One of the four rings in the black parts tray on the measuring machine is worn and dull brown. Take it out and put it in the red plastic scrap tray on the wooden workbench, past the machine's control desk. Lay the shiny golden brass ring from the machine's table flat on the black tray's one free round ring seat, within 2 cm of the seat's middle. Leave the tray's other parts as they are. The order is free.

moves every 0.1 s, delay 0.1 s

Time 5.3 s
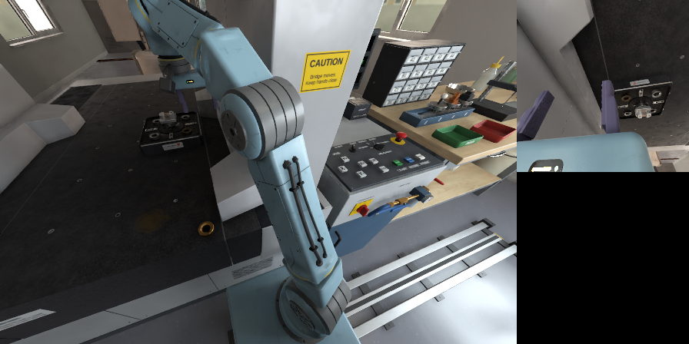C544 R450554369500600500405500469072e499530310

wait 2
R500501500
Re502492498
Re503487497
Re503484496
Re503484497
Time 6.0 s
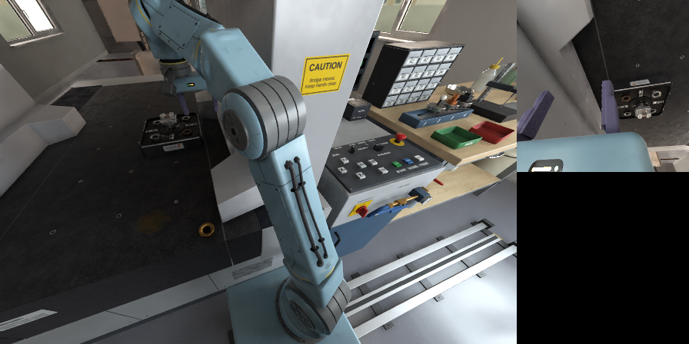C544 R450558369500600500405500469072e500529309

Re503482497
Re503480496
Re503478496
Re503477497
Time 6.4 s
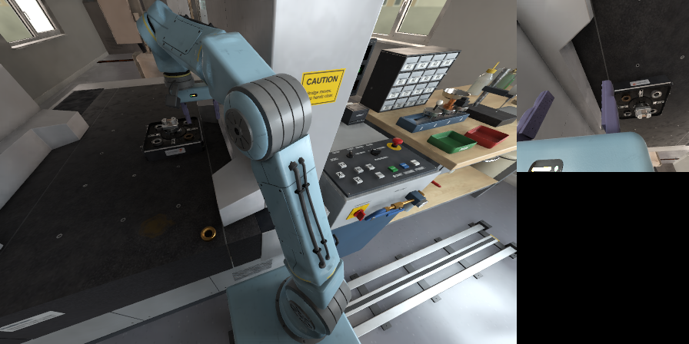C544 R450565369500600500405500469072e501527307

Re502478498
Re502479499
Re501479499
Re500479499
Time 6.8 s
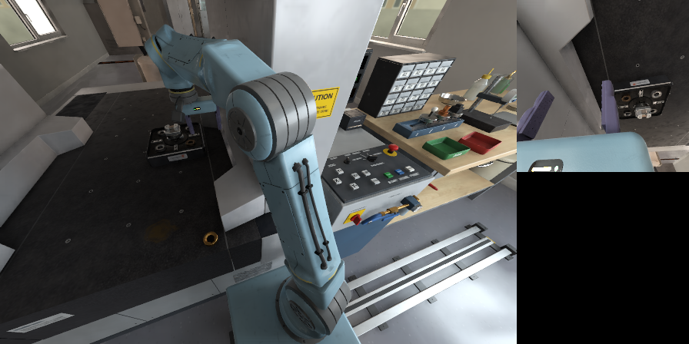C544 R450574369500600500405500469072e502527307

Re500479500
Re500479500
Re500480500
Re499484501
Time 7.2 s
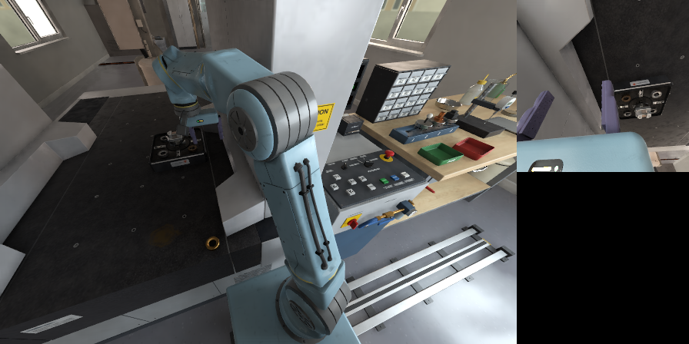C544 R450584369500600500405500469072e502528307

R500499500e499487501
Re499489501
hold
Re500495501
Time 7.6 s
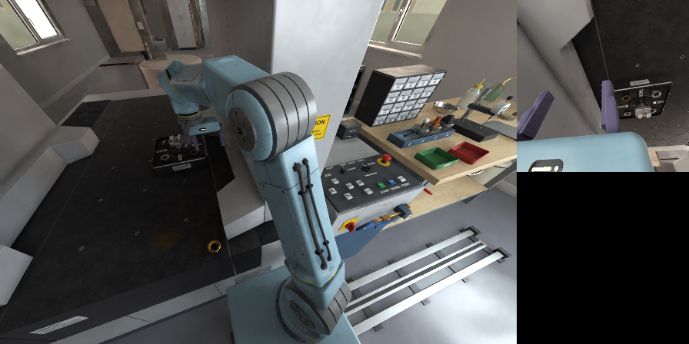C544 R450588369500600500405500469072e502528307

hold
hold
hold
hold
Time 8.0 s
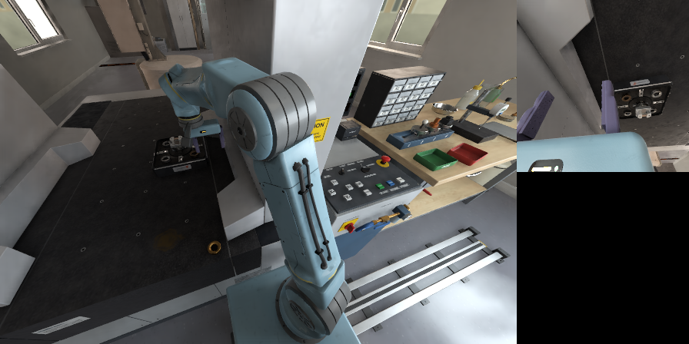C544 R450589369500600500405500469072e502528307

hold
B500507500
B500521500
B500536500
B500545500
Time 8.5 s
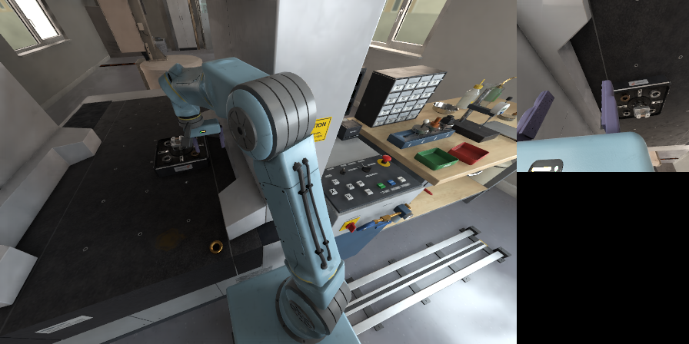C544 R449589369500600500405500469072e499528306

B500546500
B501533500
hold
hold
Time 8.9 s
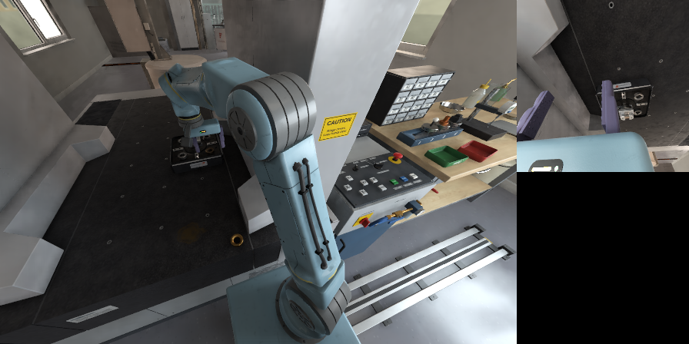C544 R450589369501600500405501469072e503528307

hold
hold
hold
hold
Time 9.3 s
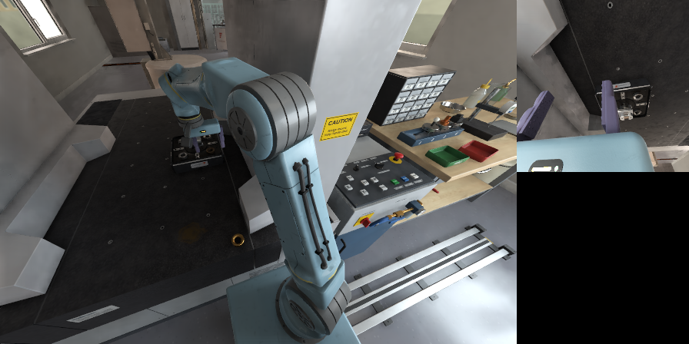C544 R450589369500600500405500469072e502528307

hold
R499503507499506500489
R499506514497511499500
R498510520496515499500
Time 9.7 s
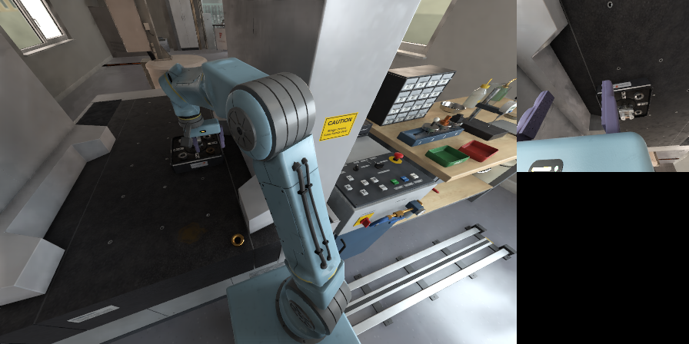C544 R449590371500600499403500475069e500530310

R498510522496518499500
R497510522496519500500
R497510522496518500500
R497510522496518500500
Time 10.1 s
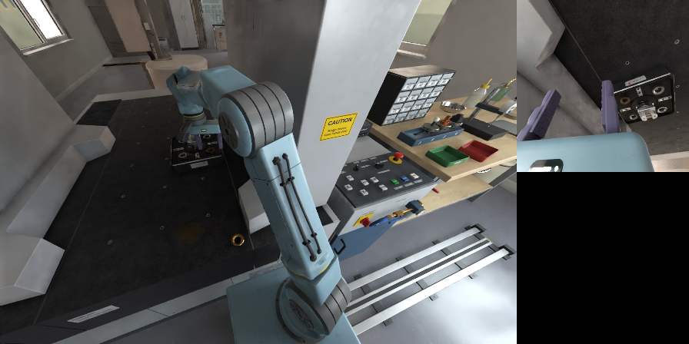C544 R448595382500600491400500504061e495536319

R497511523496518501500
R497511523496518501500
R497510523496519501500
R497510523496519502500
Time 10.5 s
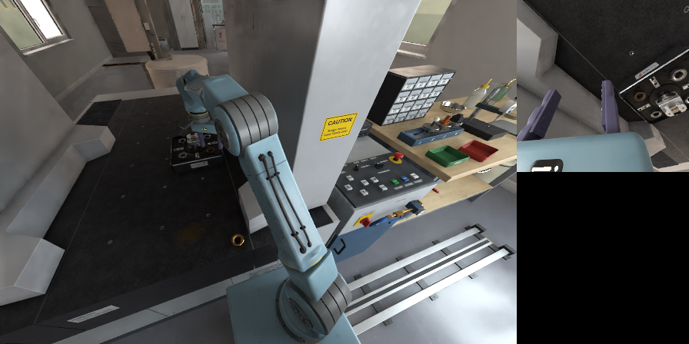C544 R447599390497599486404501528061e491544328

R497511523496518502500
R497511523497518502500
R496511523497519502500
R496510522497518503500
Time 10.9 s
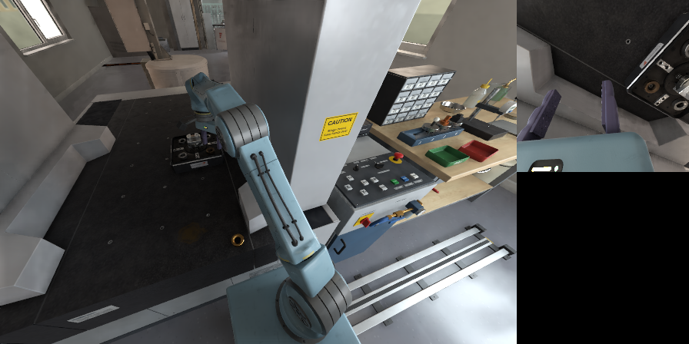C544 R446603400490598483416500554061e489552337

R496510523497518503500
R497510524497518503500
R496510523497518504500
R497511523497519504500
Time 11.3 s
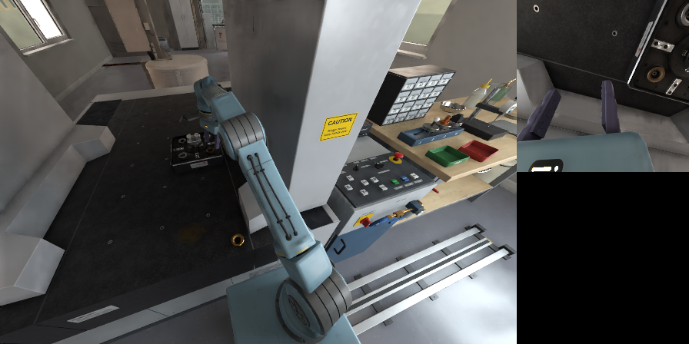C544 R445608412479596483437500577061e488562346

R497511524498519504500
R496511524498518504500
R496511523498518504500
R496512523498518504500
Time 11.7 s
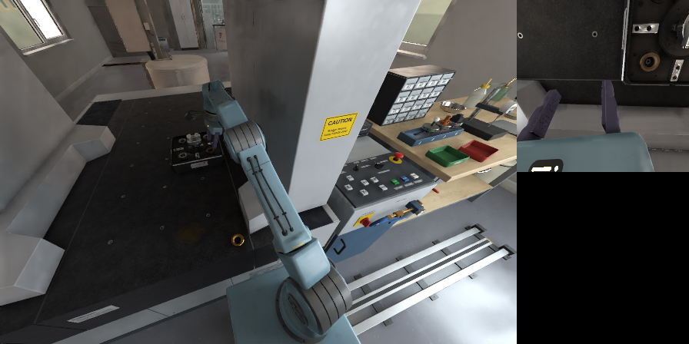C544 R443613422470594487461500592061e489572353

R497511523499518504500
R497512524500519504500
R496513523500519505500
R496513523500518505500
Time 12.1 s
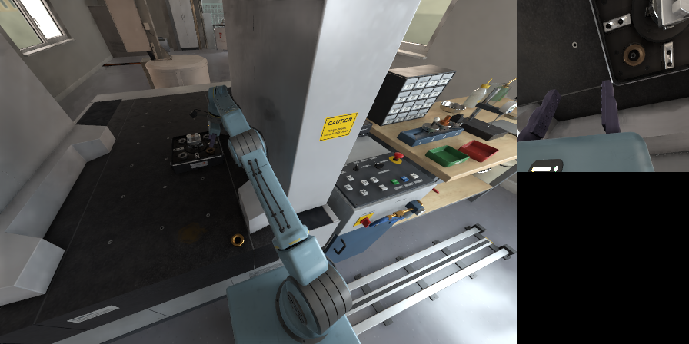C544 R442618431463593494485500599061e491580358

R497514523500518505500
R497515523500518505500
R497514521501518504500
R497516522501519504500
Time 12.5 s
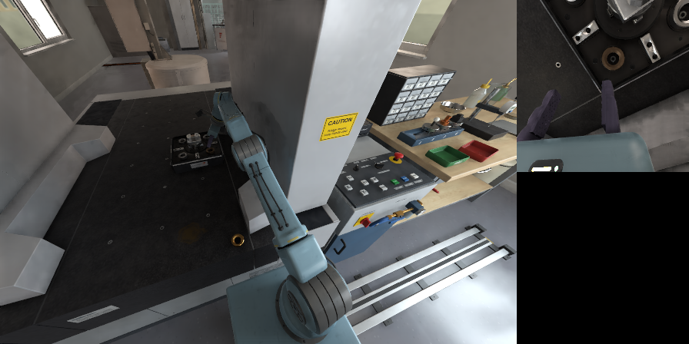C544 R441625441456589507516500599061e492587362

R497516521501518504500
R499513518501515504500
R499510514502511503500
R499504507501506501500
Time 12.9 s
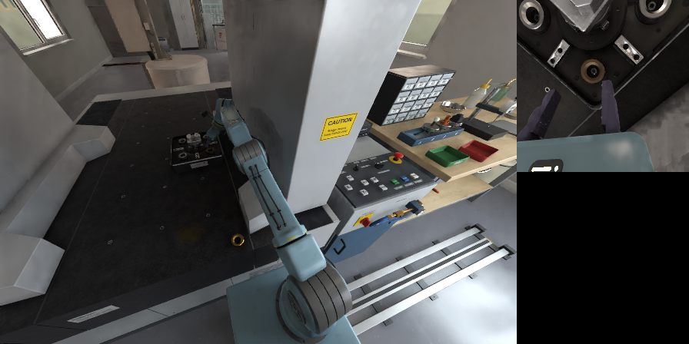C544 R440631449454587519538500593061e492591363

hold
hold
hold
R496512500
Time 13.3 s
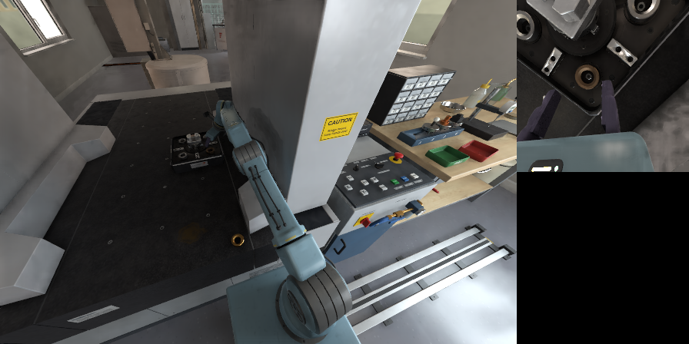C544 R440631450454587519539500592061e491592363

R493524500501500500500
R492529500
R493524499
R494520498
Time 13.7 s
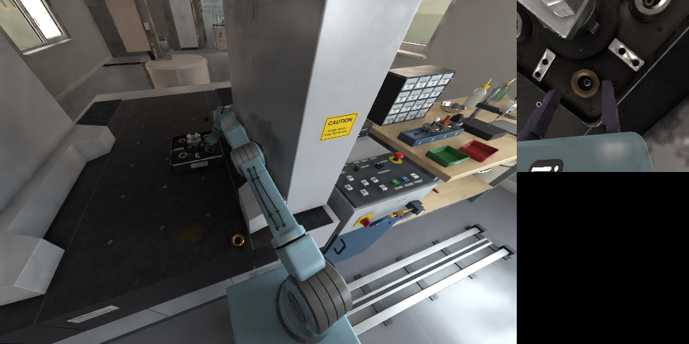C544 R437640450454587520539500592061e489594363

R495514497
R498507497
R500502499
hold
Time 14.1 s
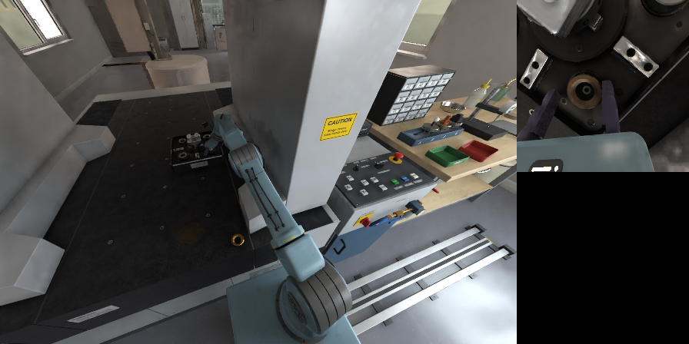C544 R436645449454586520539499592061e488594362

hold
R500502500500500500460
R500502500500500500460
R500502500500500500460
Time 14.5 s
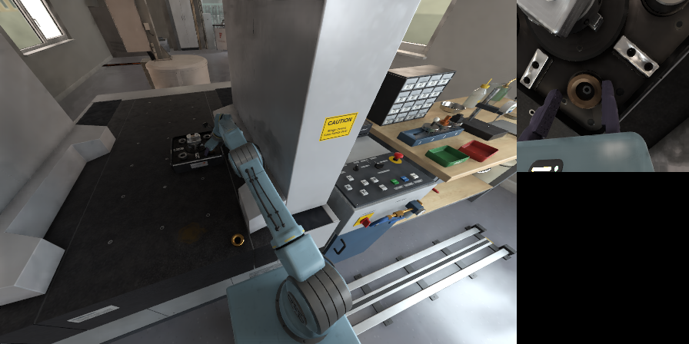C544 R436645449454586521539499592050e488593362

R500502500499500500460
R501502503500500500490
R502502504501500500460
R502502504501501500490
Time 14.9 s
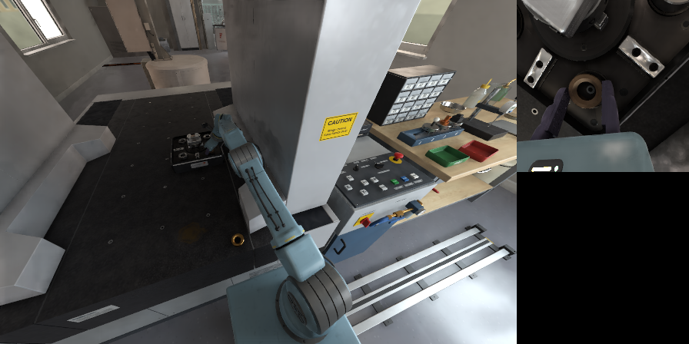C544 R435645448453586519538500592045e488593362

R502502504501501499460
R502502504501501499490
R502502504501501500460
R503502504501501500490
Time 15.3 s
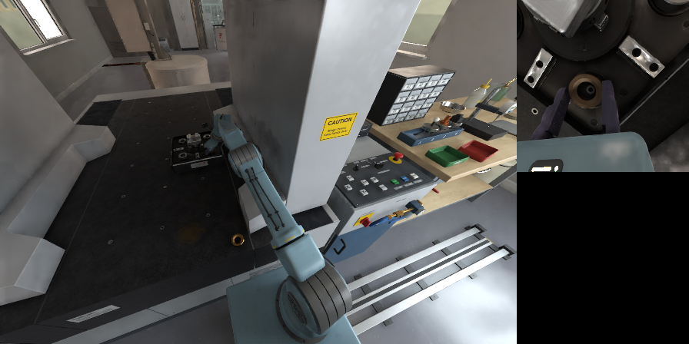C544 R435645448453586519538500592045e488593362

R503502504501501499490
R503494503501501499490
R504479500
R506466494501500500500
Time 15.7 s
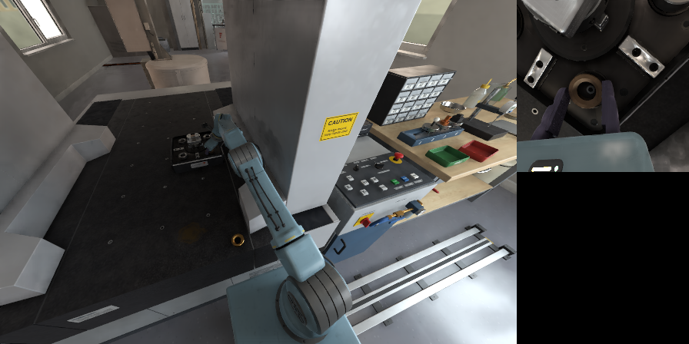C544 R436642448454587520539499592044e488591361

R507469481500498500490
R508476475500498500490
R511476468500497500490
R513476461499496500500
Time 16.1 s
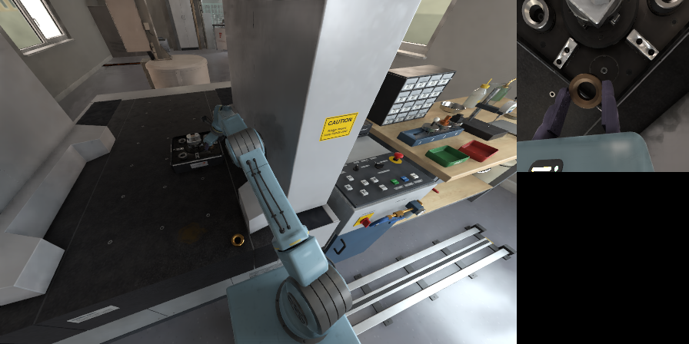C544 R439630438453586519536499593044e490570352

R515476455499495500500
R516476452499495500500
R517477451499495499500
R516480451499495499500
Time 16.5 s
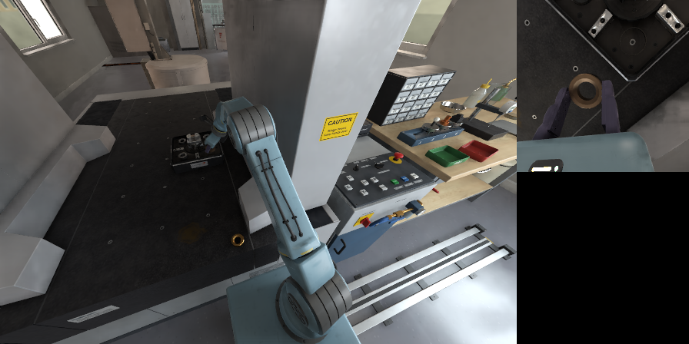C544 R446620418452586515529499596044e496548337

R517482449499495500500
R518484448499495500500
R518486448500495500500
R518488447500495500500
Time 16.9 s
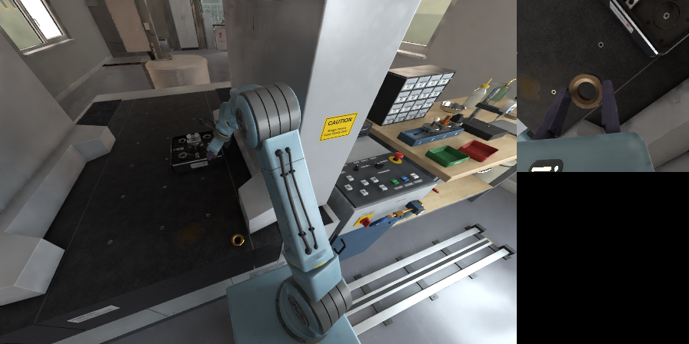C544 R454612392451586512521499598044e504533320

R518490447499495500500
R518492447499495499500
R518493447499495499500
R518492446499495500500
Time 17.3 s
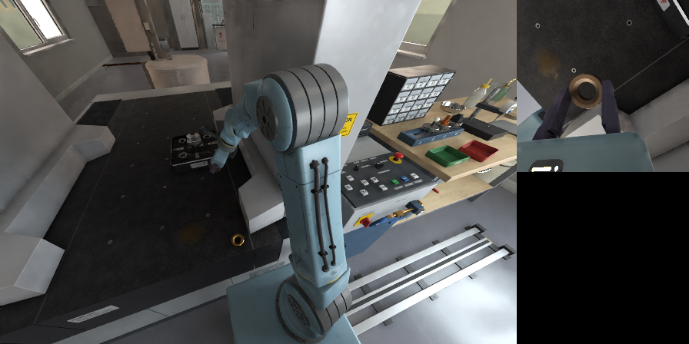C544 R460609372451587508515499599044e514524303

R518492447499495500500
R518492447500495500500
R518493447499495500500
R518492447499495500500
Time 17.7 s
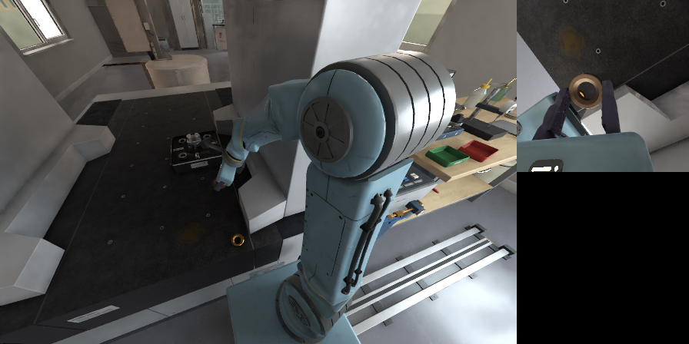C544 R468606348450586504508499600043e525518285

R518492448499495500500
R517492448499495500500
R517492448499496500500
R518492447500495499500
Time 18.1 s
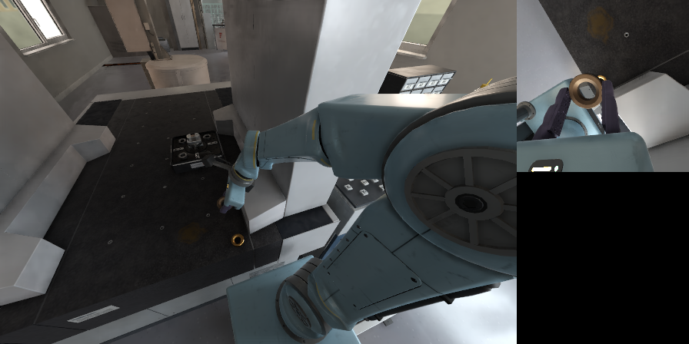C544 R475603325449586500501500600043e538518264

R517493451500495499500
R513494461499496500500
R509495474
R503497489
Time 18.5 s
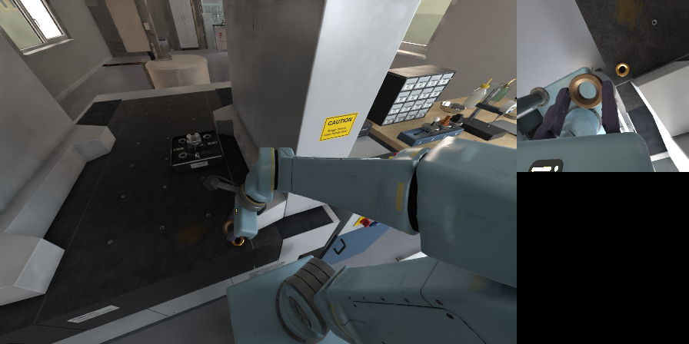C544 R481601308450586498495500600043e549523248

R500499498
hold
hold
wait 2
B500498500
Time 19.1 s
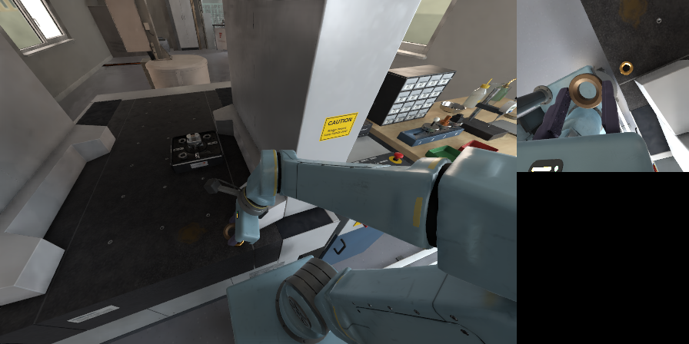C544 R481601307450586497495500600043e549523248

B500495500
B500491500
B499487500
B499484500
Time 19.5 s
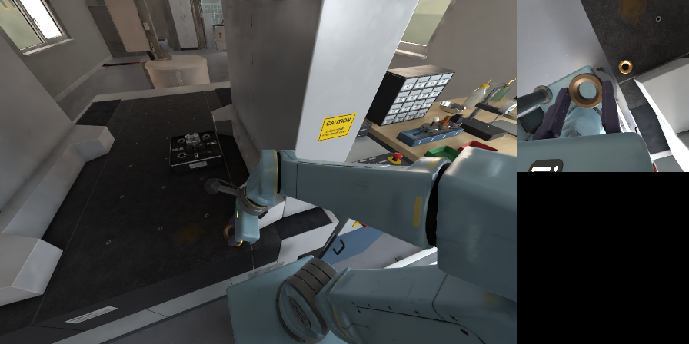C544 R481601307450587497495500600043e550523248

B500480500
B500477500
B500473500
B500470500
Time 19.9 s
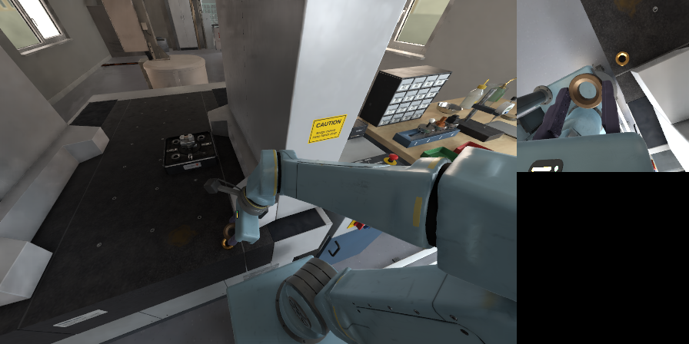C544 R481600307450586497495500600043e549523248

B500466500
B500462500
B500459500
B500457500
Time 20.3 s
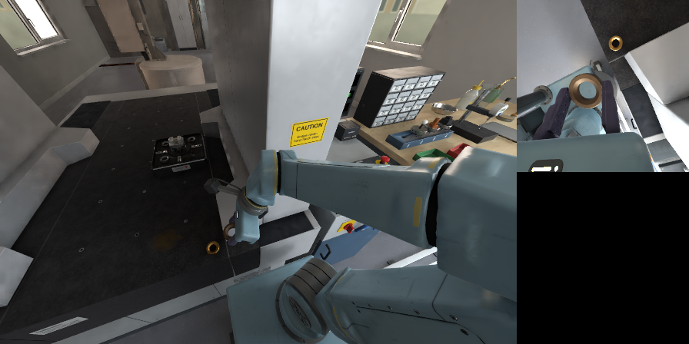C544 R481600307450586497495500600043e549523248

B499453500
B499451500
B500448500
B500446500
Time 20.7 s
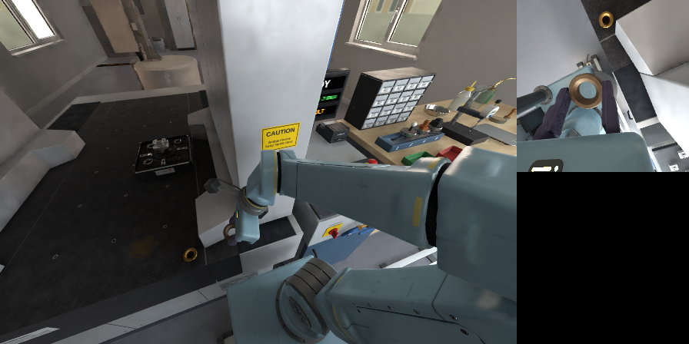C544 R481600307450586497495500600043e550523248

B500443500
B500440500
B500438500
B499436500
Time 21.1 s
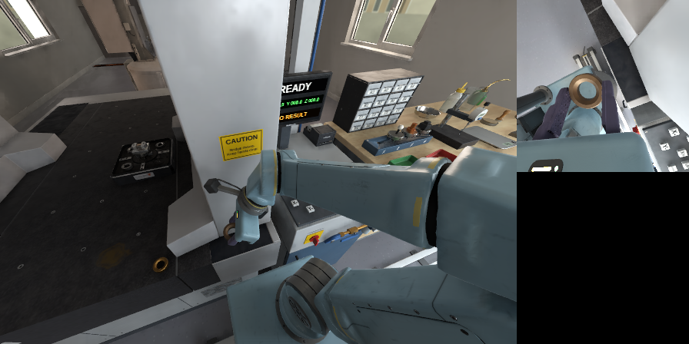C544 R481600307450586497495500600043e549523248

B499433501
B500433500
B500432500
B500431500
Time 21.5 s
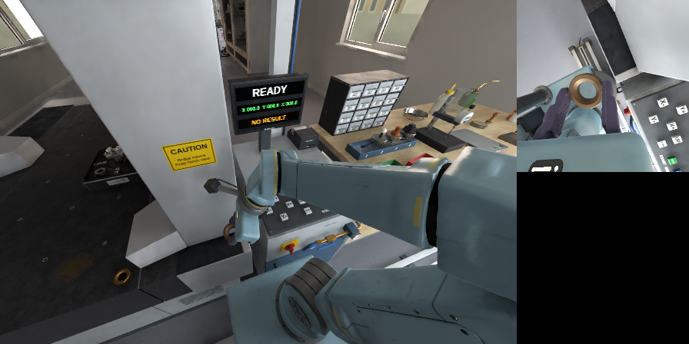C544 R481601307450586497495500600043e553523249

B499429500
B499427500
B500427500
B500426500
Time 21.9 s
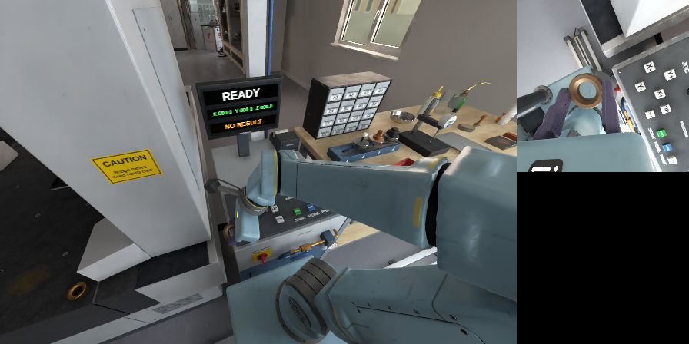C544 R481600307450586497495500600043e550523248

B499427500
B499425500
B500426500
B500426501
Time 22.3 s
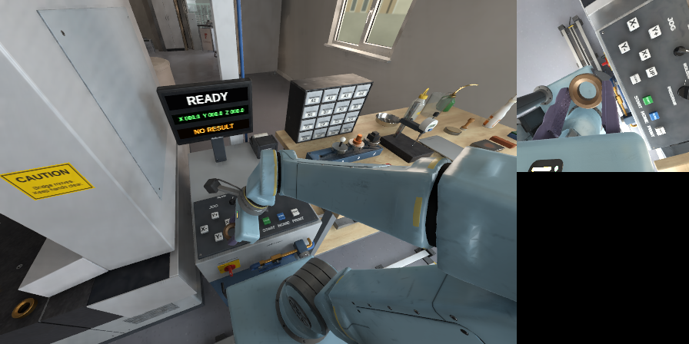C544 R481600307450586497495500600043e553523249

B500426501
B499428500
B499427500
B500428500
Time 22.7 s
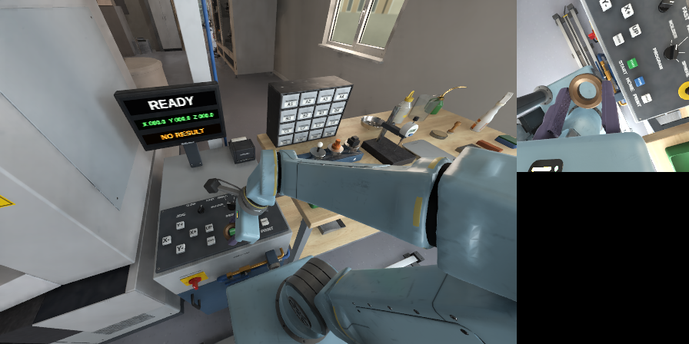C544 R481600307450586497495500600043e549523248

B500431500
B499432500
B499432500
B500434500
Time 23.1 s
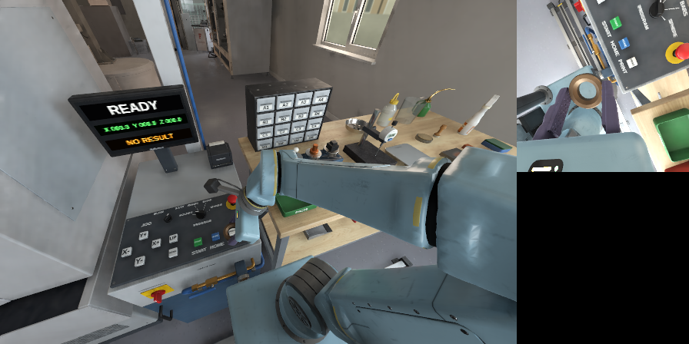C544 R481600307450586497495500600043e549523248

B500436500
B499438500
B499440500
B500442500
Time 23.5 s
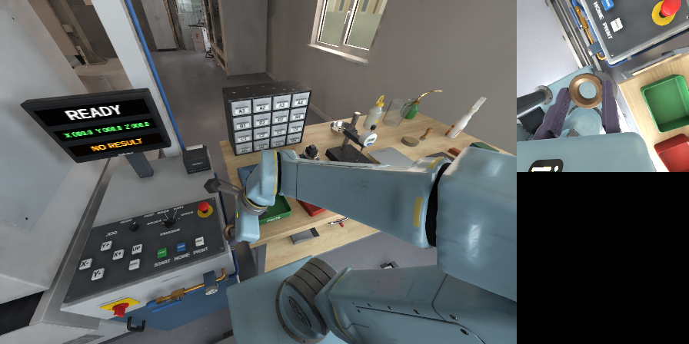C544 R481600307450586497495500600043e552523249

B500445500
B499448500
B499451500
B500454500
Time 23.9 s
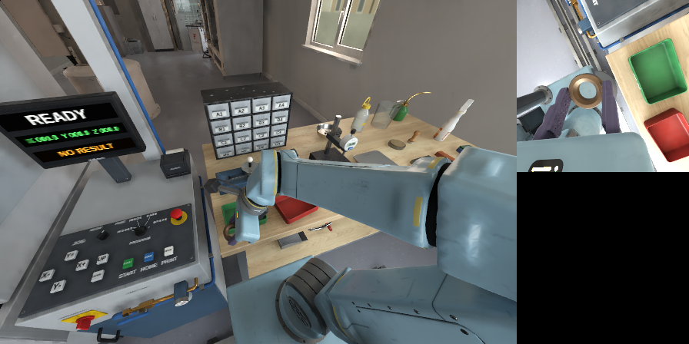C544 R481600307450586497495500600043e552523249

B500456500
B500460500
B500463500
B499466500
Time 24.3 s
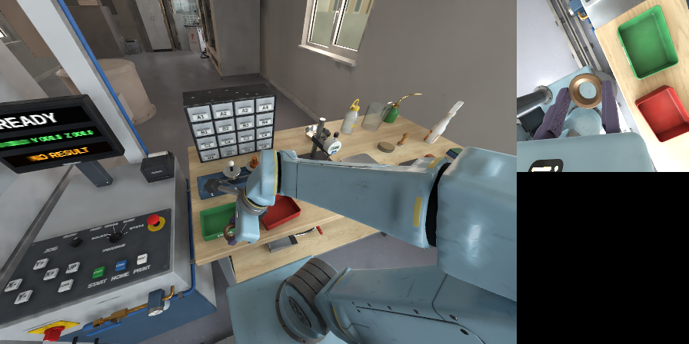C544 R481600307450586497495500600043e550523248

B499469500
B500473500
B500477500
B500481500
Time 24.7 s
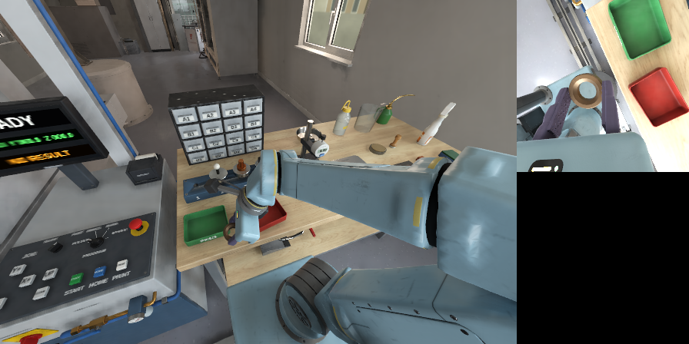C544 R481600307450586497495500600043e550523248

B500484500
B500488500
B500491500
B500495500
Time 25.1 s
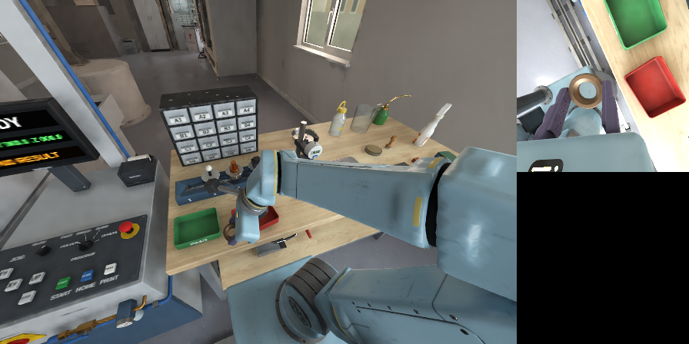C544 R481600307450586497495500600043e550523248

hold
hold
R503508512
R506517526
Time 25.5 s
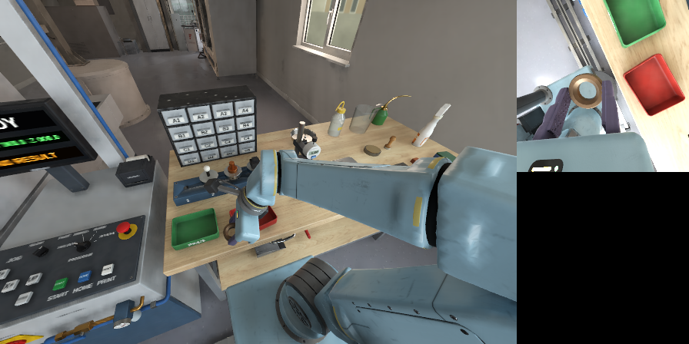C544 R481602310450586497495500600043e548522250

R508523537
R509525540
R510527543
R510528543
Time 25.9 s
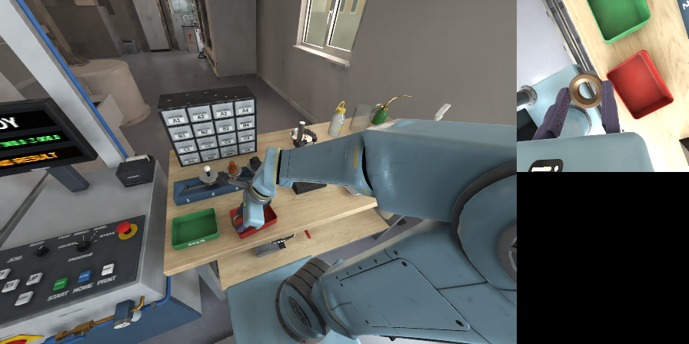C544 R485613326450586497495501600043e537518269

R509530540
R508533537
R506537528
R504538516
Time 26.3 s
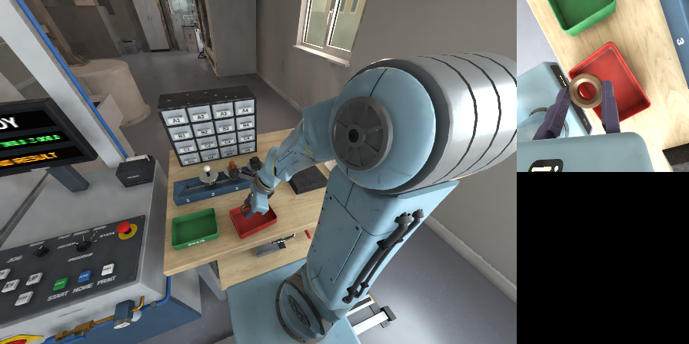C544 R489627341450586497495501600043e524520291

R502537506
R501534502
R500525500
R500517499
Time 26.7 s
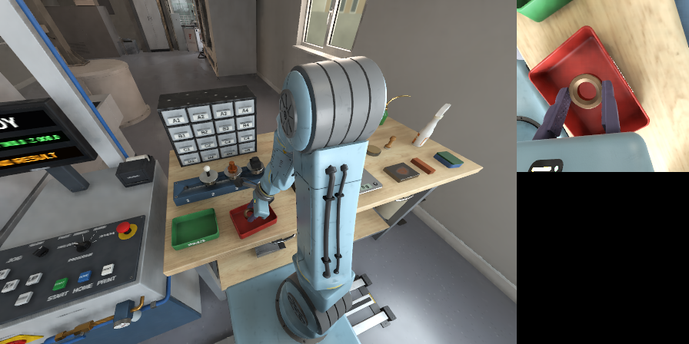C544 R490641343450587497495500600043e516524307

R500508499
hold
hold
R500500500500500500514
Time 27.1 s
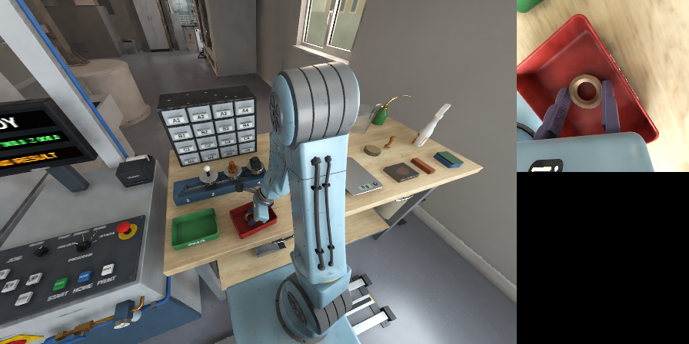C544 R490644343450587497495500600043e515525309

hold
hold
hold
R500497500
